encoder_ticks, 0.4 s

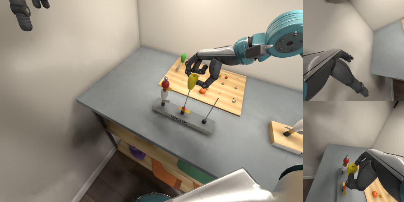R joints 121 91 -103 135 92 -51 44, 403 -250 1047, -6 43 -90, 98 19 3, 14, tips 17 27 107, 17 65 108, 7 46 63. L joints 119 19 -63 93 70 -115 58, 500 92 1245, 3 14 -99, -100 6 -2, 96, tips 15 12 123, 21 -106 124, 4 -106 125. Torso joints 275. Base. Head -19 50. Camera 153 -25 1325, 60 -21 -77, -33 -95 0
3419,3081,881,3589,3093,1464,2547,14,17,27,107,17,65,108,7,46,63,3398,2269,1333,3111,2847,744,2711,96,15,12,123,21,-106,124,4,-106,125,275,0,0,2048,1831,2622

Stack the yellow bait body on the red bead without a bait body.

3360,3087,843,3595,3021,1531,2550,0,17,31,105,19,58,106,7,46,63,3398,2268,1332,3110,2847,744,2711,96,15,12,123,21,-106,124,4,-106,125,275,0,0,2048,1833,2622
